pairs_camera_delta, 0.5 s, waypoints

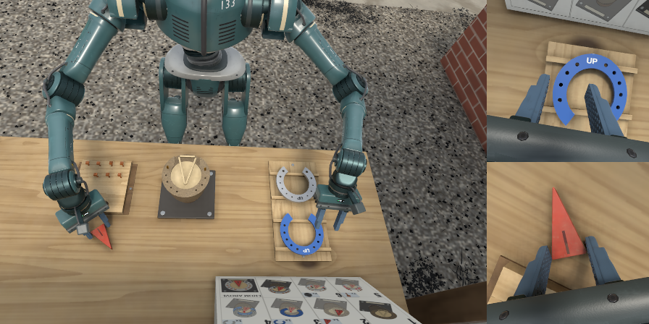R -412 188 878, 3 65 76, -74 53 -42, 43. L 236 177 876, -13 84 53, -99 -11 -7, 44. Base. Camera 913, 11 -51 -85

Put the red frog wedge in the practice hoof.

R: position x=+3 y=-9 z=-15 rotation rx=-0.1 ry=+0.5 rz=+0.9 grip=-13 | base forward=+0 left=+0 turn_left=+0.0
